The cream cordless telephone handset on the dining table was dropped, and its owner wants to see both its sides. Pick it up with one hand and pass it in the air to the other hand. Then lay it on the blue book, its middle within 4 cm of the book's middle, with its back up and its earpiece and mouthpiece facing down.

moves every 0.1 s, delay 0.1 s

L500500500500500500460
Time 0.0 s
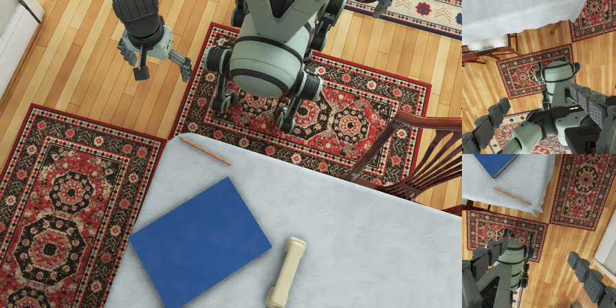C576 R460709352500600500405500531116e433664431 L563687379500600500405500531116e640657399

L499502495499500500460
L498506487497500501460
L497512474495501502500
L496517461493501503463
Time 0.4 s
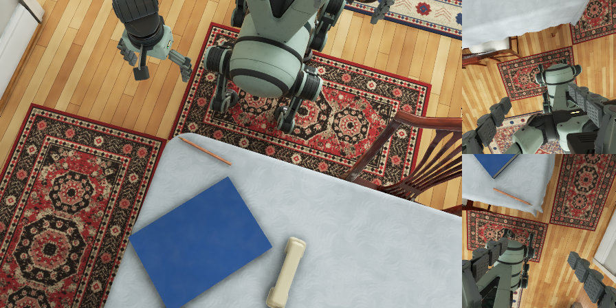C576 R460709352500600500405500531116e433664431 L562689375499600497405500531108e640657398

L495520453491501504500
L494521451490501504500
L494521451490501504500
L494521450491501504500
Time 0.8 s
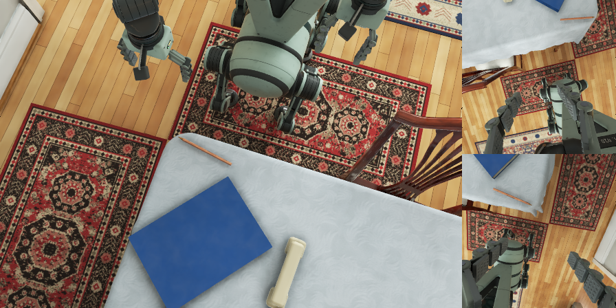C576 R461709352500600500405500531116e433664431 L560697355494599485405499533076e641660392

L494521450491501504500
L495521451490500503500
L494520451490500503500
L494521451490501504500e500511483
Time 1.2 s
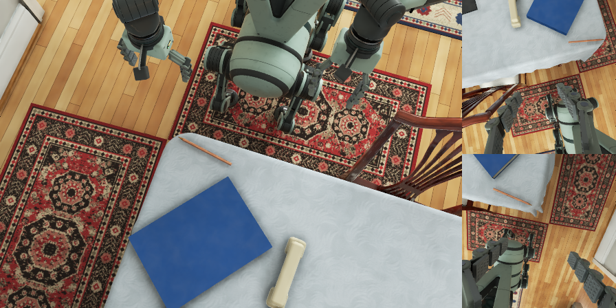C576 R460709352500600500405500531116e433664431 L557707333489595472406499534076e640664386

L494521451490501504500e500512483
L494521451490501504500e498511484
L494521451490501504500e496510484
L494521450490500504500e495510484
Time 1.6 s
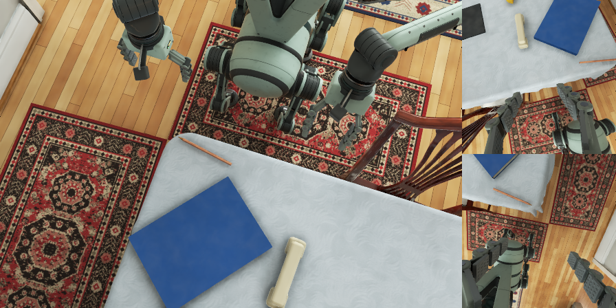C576 R460709352500600500405500531116e433664431 L554716312483590460407498535076e639668378

L494521451490500504500e493511483
L494521451490501503500e492511483
L494521451490501503500e491511482
L493521451490501504500e490512482
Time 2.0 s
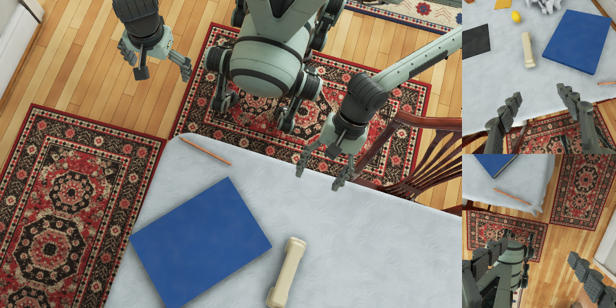C576 R460709352500600500405500531116e433664431 L551726290478583448407499537076e636673371

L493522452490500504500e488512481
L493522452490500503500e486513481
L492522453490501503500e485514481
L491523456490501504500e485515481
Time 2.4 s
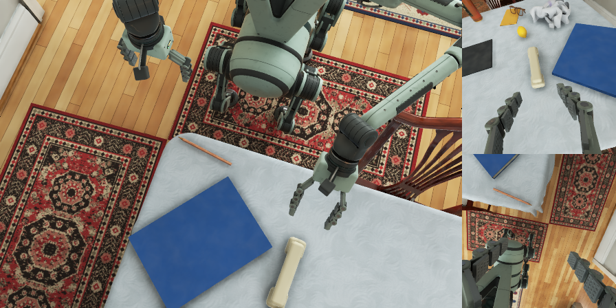C576 R460709352500600500405500531116e433664431 L548735269474574438407499538076e630678362

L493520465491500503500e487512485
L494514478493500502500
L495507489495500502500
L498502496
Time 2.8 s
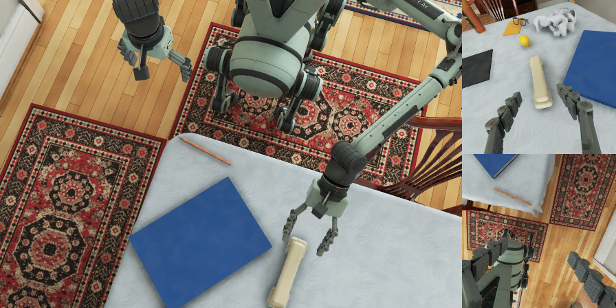C576 R460709352500600500405500531116e433664431 L545743256471566430408500538076e624683355

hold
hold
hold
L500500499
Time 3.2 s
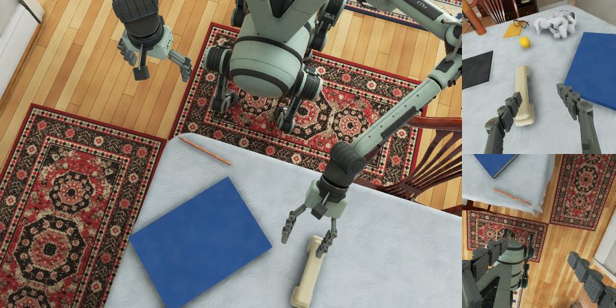C576 R460709352500600500405500531116e433664431 L544743256471564429408500538076e623684355

hold
hold
L510497502502500499500
L522494503504500499500
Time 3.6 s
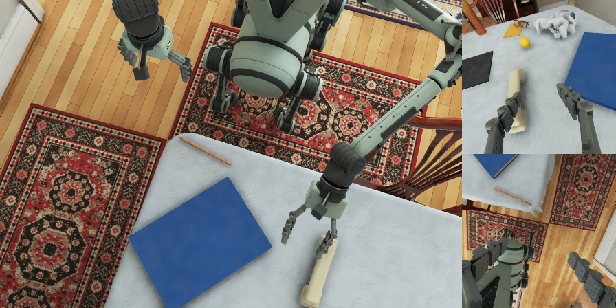C576 R460709352500600500405500531116e433664431 L545743256471565430408500538076e623684355

L532494502506499498500
L536498498507499497500
L529509489506499497500
L519520480505499498500
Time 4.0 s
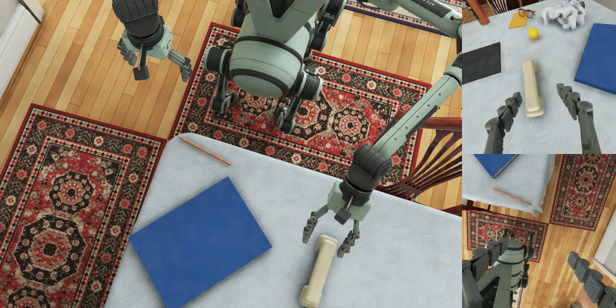C576 R460709352500600500405500531116e433664431 L559742255474571435407500537076e630685358

L506525478
L498523480501500500460
L495516486499500500460
L496510492499500500460
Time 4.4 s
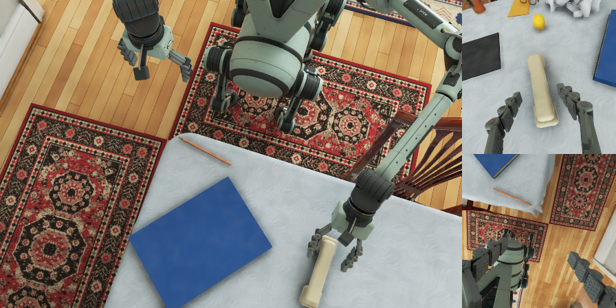C576 R461709352500600500405500531116e433664431 L561752246475575438407499537076e626691353

L498504496
hold
L500500500500500500460
L500500501500500500460
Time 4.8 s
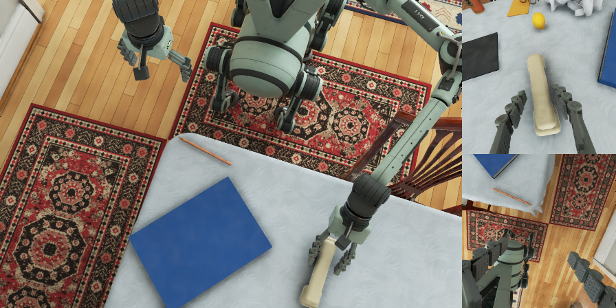C576 R460709352500600500405500531116e433664431 L560753245475574438407500537050e624692351

L501500500500500500460
L501500500500500500490
L500500500500500500490
L500500500500500500490
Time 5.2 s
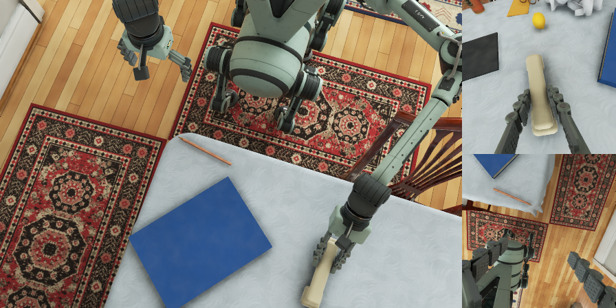C576 R460709352500600500405500531116e433664431 L560753245475574438407500537033e624692351

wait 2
R501499494499502498460 L500489500e502500501
R503498486498505495460 L498476501499502499500
R505497476498508492460 L492463506496506497500
R507495468497511490500 L485457513494510496500
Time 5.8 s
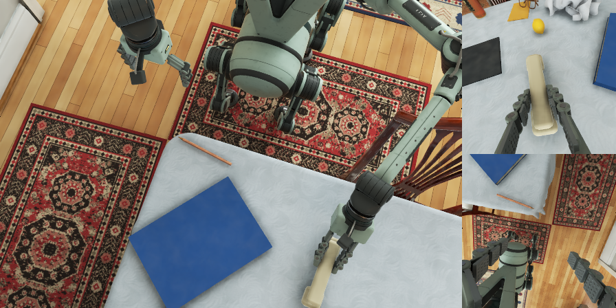C576 R461708348505600498407505536114e434665429 L560747245474574437408501539033e625691352

R508495464497512489464 L476462521493512495500
R508495464498512488500e510506477 L469472528492513494500
R508495463498511488500 L463480532492514494500e502487509
R508495463498511489500 L462484534493514495500e501489507
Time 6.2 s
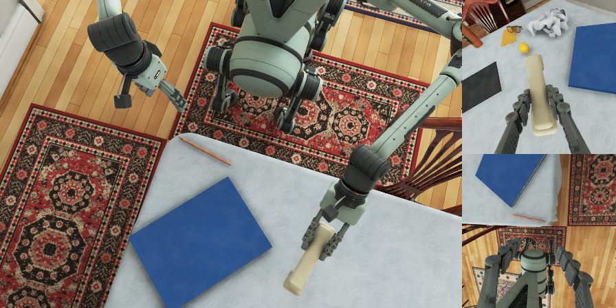C576 R465706332522597493417522551076e437667419 L548732256468568434417514555033e626684356

R508496463498511489500 L462488534493514495500e498489506
R509496464499511488500 L461491535492514494500e495488506
R510497464499511488500 L461494535492514494500
R511499463500511488500 L461495535493514495500
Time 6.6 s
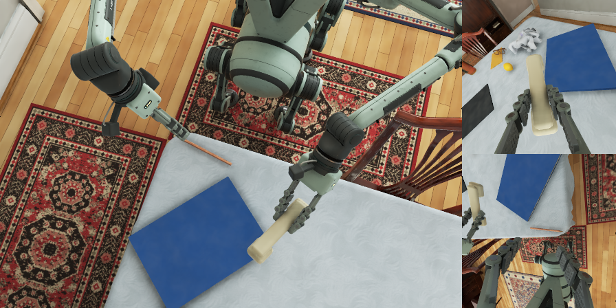C576 R468704316537592487432536563075e443672407 L531727271460564434432528568033e625678360

R512501464500511487500 L461496535493514495500e492496499
R513503465501510487500 L461497535492514494500e493502495
R515508470501510487500 L462497534492514495500e490499496
R517512475501510488500 L465497531493514495500e487494499
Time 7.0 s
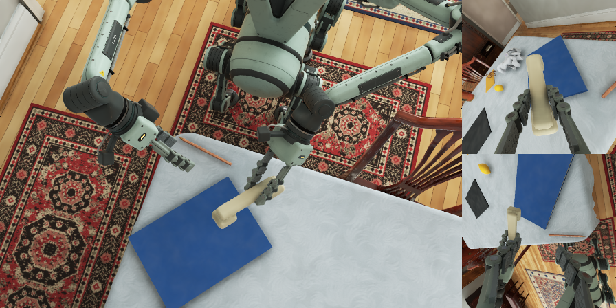C576 R474705300552584482451546573075e453682392 L514726287452560436451542576033e621676360

R513512485501508490500 L474497524494511496500e490495500
R510509493501505493500 L484499515496508497500e495499498
R504504498500503496500 L493499507e499502498
R501501500
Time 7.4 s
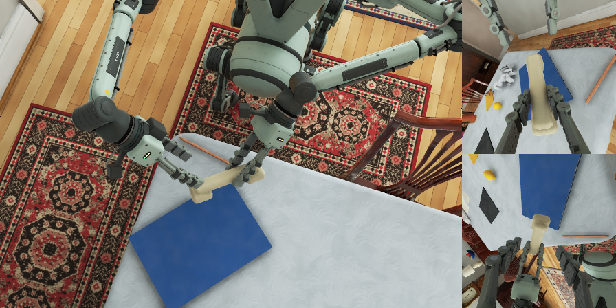C576 R479710295560577478465551579075e453687389 L504725296446558439465551579033e617674359

R500500501500500500500
hold
hold
R508511497
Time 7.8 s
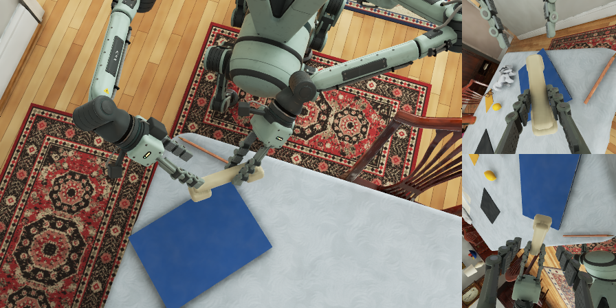C576 R479710295561576477466551579075e451687390 L504725296446558439465550579033e617674359

R517521494
R522527493501499499500
R522526494501499499460
R517520495501500499460
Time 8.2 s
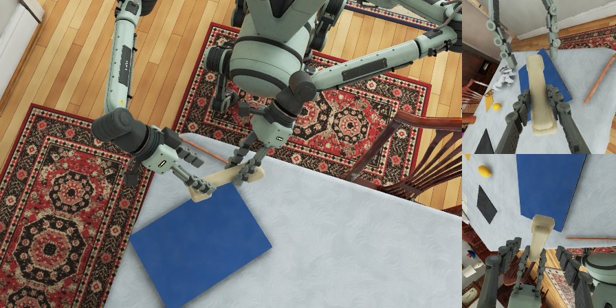C576 R486719292561576479465550579075e451689389 L504725296446558439465550579033e617674359

R510512497501500499460
R505505499
R502501500500500500460 L500500500
R500499500500500500460
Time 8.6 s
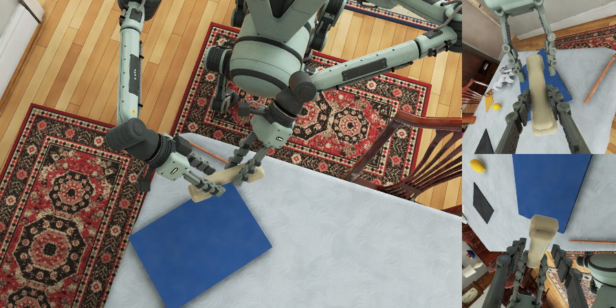C576 R490724291562576480466550580049e451692388 L504725296446558439465550579033e617674359

R499500500500500500460
R500501500500500500490 L500499499499500500500
R500500501500500500490
R500500501500500500490
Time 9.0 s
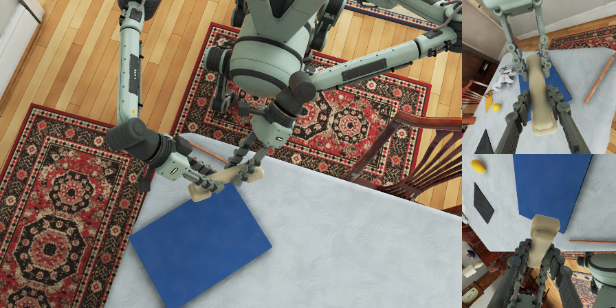C576 R490724291562576479466550580033e451692388 L504725296446558439465550579033e617674359

hold
hold
L501499499500500500529
hold
L500500500
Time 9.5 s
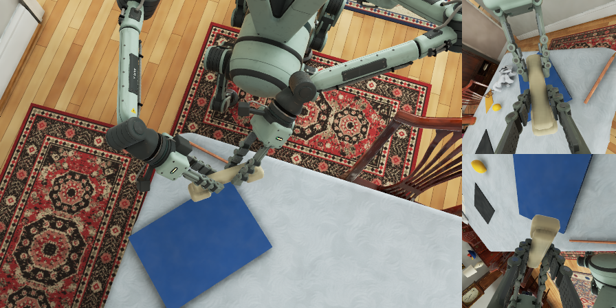C576 R490723291562575479466550580033e451691388 L504725296446558439466551579033e617674359

hold
hold
L500500500
hold
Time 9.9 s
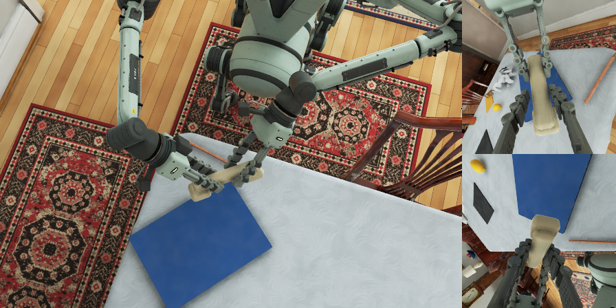C576 R490724291562576479466550580033e451691388 L504725296446558439466551579049e617674359

hold
L503497504501499501540
L509491511502497503540
R499499499501502500500 L518482518504495505540
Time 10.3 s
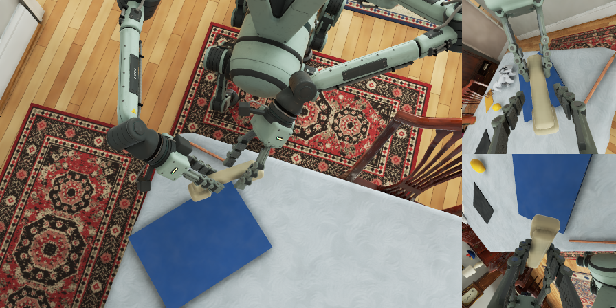C576 R490724291562576479466550580033e451691388 L505724297446558439465550579067e618674359

R498500496502506499500 L527475524506494507538
R497500492503510498500 L534472523507493507500e538502520
R496501489504514497500 L538473518507493508500
R495502486505517497500 L534480510507493507500
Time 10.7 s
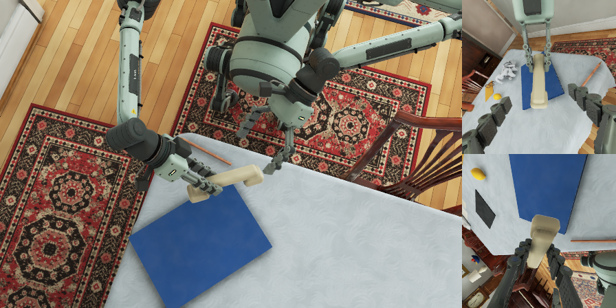C576 R490724289561575476473548584033e451691388 L516714306446557439454540579116e630673367

R494502485506517497500 L525488504505495505500
R493501485505517496500 L514494501503497503500
R494502485505518496500e503496500 L506498500
R493503485505518497500
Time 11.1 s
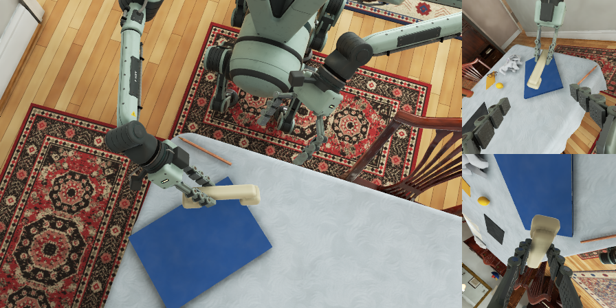C576 R487725283558575467498541591033e452692387 L527708308445557439445530578116e641676372

R494503485505517497500
R494505486506517497500
R494505486506517497500 L500500500
R495506486505518497500
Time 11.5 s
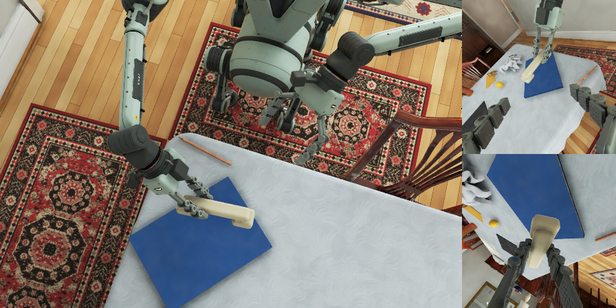C576 R484727276552575459525533591033e454691386 L527708308446557439444530578116e641676372

R495506487505518496500
R495507488505517496500
R494509488505517497500
R494510489505517497500e504506496
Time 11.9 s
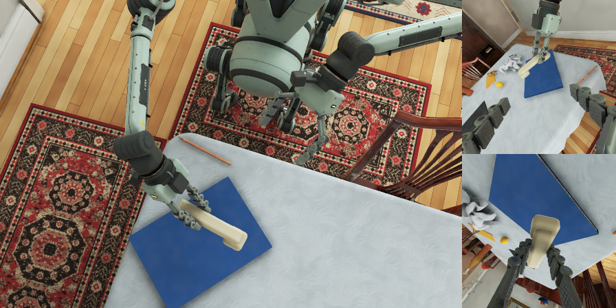C576 R482730271544576453550523584033e457692384 L527708308446557439444530578116e641676372

R496511490505517497500e502508496
R497513492506517497500
R497513493506517496500
R496514494505518496500e502503498
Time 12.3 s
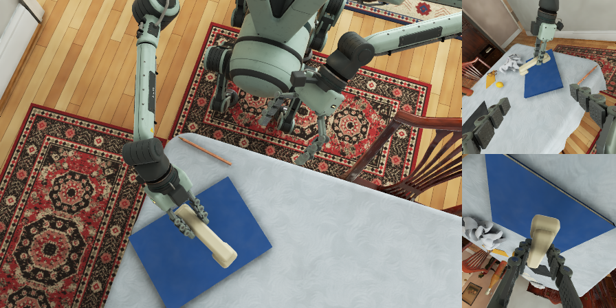C576 R480735266535579449571513569033e460695382 L527708308446557439444530578116e641676372

R497515496505518497500e500503499
R499515497505517497500e501503499
R500514499505516497500e502502498
R499514499504512497500e502502499
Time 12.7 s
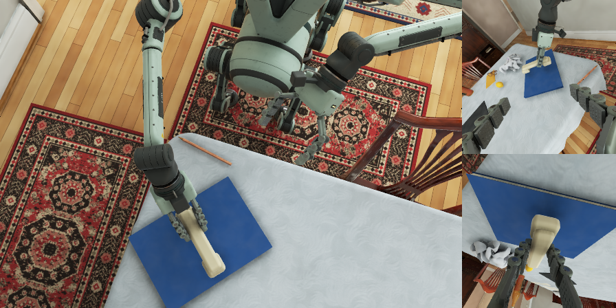C576 R479742264525582448587504548033e461696381 L527708308446557439444530578116e641676372

R499514500502507498500e499502499
R500513500501503499500
R499510500
R499507500
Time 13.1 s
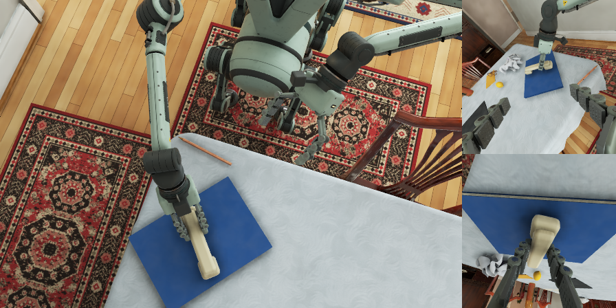C576 R479748264521583448593500537033e461698381 L527708308446557439444530578116e641676372

R500505501
hold
hold
R500500500500500500500
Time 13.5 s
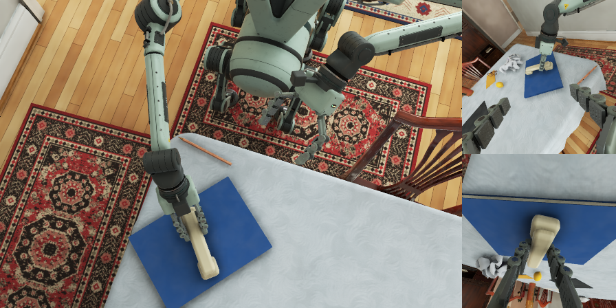C576 R479749264521582448593500537033e460698381 L527708308446557439444530578116e641676372

hold
hold
hold
R500500500500500500529
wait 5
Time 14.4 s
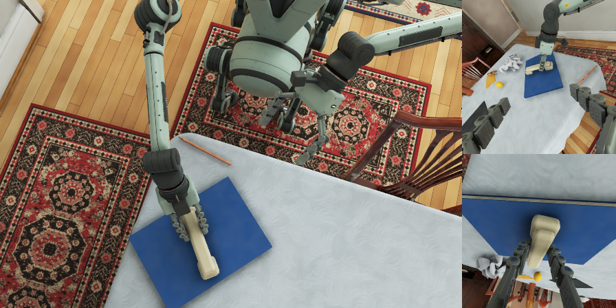C576 R478749264521582448593499537039e460698381 L527708308446557439444530578116e641676372

hold
hold
R500500500500500500540
R498495504501500501540
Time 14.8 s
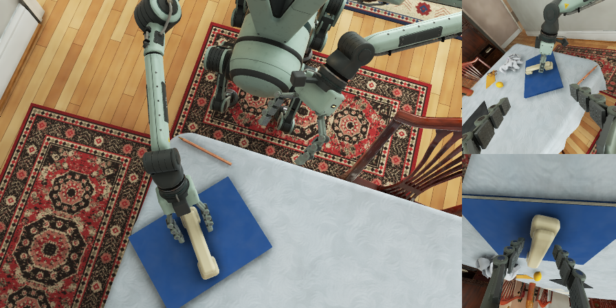C576 R479749264521582448593500537062e460698381 L527708308446557439444530578116e641676372

R496487510501500501540
R494473517500500501540
R491462522500500500540
R491457523500500500540
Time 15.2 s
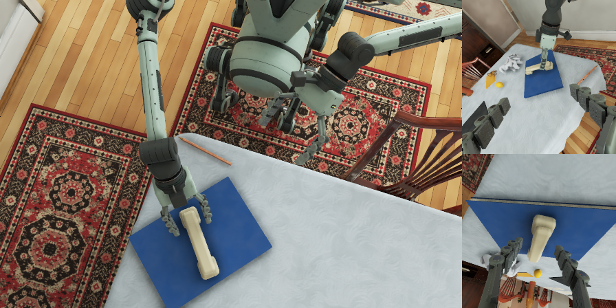C576 R477741269520583448593501537075e457692385 L527708308446557439444530578116e641676372

R492457521501500500535
R494465516
R496476510
R498488505
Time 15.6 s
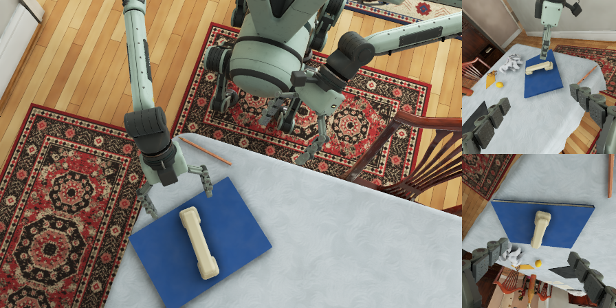C576 R473724278520583448593501537116e452681393 L527708308445557439444530578116e641676372

hold
hold
hold
hold
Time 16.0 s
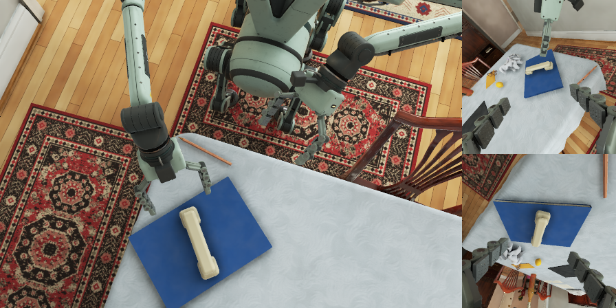C576 R473722278520583448593500537116e451680394 L527708308446557439444530578116e641676372

hold
hold
hold
hold
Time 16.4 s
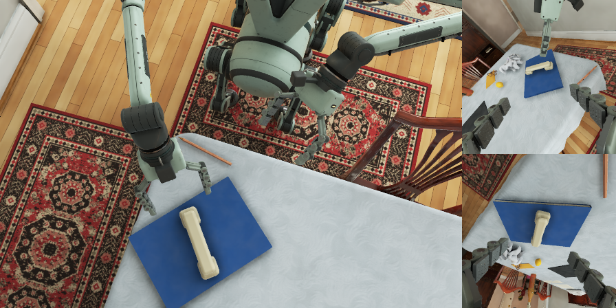C576 R473722278520583448593500537116e451680394 L527708308446557439444530578116e641676372

hold
hold
hold
hold
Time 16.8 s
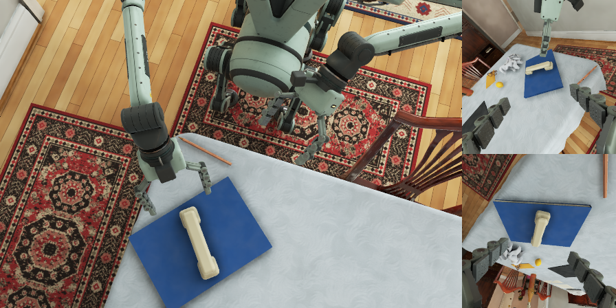C576 R473722278520583448593500537116e451680394 L527708308446557439444530578116e641676372

done
